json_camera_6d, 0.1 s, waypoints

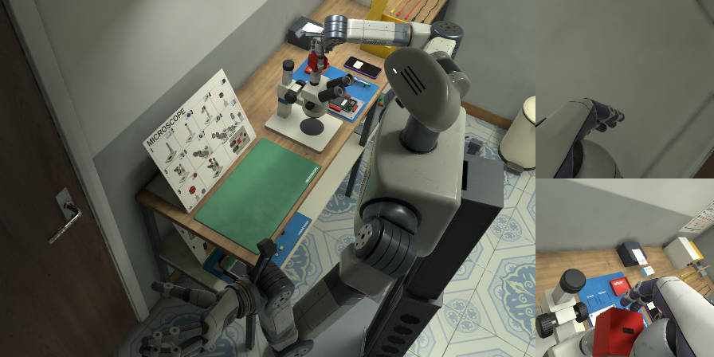R 169 -399 1708, -3 61 79, -9 -79 61, 77, tips 15 1 125, 24 92 126, 6 93 125, -10 40 66, -21 39 58. L -176 210 789, -98 -13 -17, -7 -53 84, 96, tips 15 12 123, 21 -106 124, 4 -106 125, -13 -107 122, -28 -104 102. Base. Camera 2241, 4 -61 -79
{"right": {"position": [0.169, -0.399, 1.708], "rotation": [-0.996, 0.050, -0.080, -0.089, -0.788, 0.609], "gripper": 0.077, "thumb": [0.015, 0.001, 0.125], "index": [0.024, 0.092, 0.126], "middle": [0.006, 0.093, 0.125], "ring": [-0.010, 0.040, 0.066], "little": [-0.021, 0.039, 0.058]}, "left": {"position": [-0.176, 0.210, 0.789], "rotation": [0.199, -0.836, -0.512, -0.073, -0.533, 0.843], "gripper": 0.096, "thumb": [0.015, 0.012, 0.123], "index": [0.021, -0.106, 0.124], "middle": [0.004, -0.106, 0.125], "ring": [-0.013, -0.107, 0.122], "little": [-0.028, -0.104, 0.102]}, "base": [0.000, 0.000, 0.000]}

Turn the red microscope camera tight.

{"right": {"position": [0.169, -0.400, 1.709], "rotation": [-0.708, 0.541, -0.454, -0.705, -0.579, 0.409], "gripper": 0.077, "thumb": [0.015, 0.001, 0.125], "index": [0.024, 0.093, 0.126], "middle": [0.006, 0.093, 0.125], "ring": [-0.010, 0.040, 0.066], "little": [-0.021, 0.039, 0.059]}, "left": {"position": [-0.177, 0.210, 0.790], "rotation": [0.198, -0.836, -0.512, -0.073, -0.534, 0.842], "gripper": 0.096, "thumb": [0.015, 0.012, 0.123], "index": [0.021, -0.106, 0.124], "middle": [0.004, -0.106, 0.125], "ring": [-0.013, -0.107, 0.122], "little": [-0.028, -0.104, 0.102]}, "base": [0.000, 0.000, 0.000]}
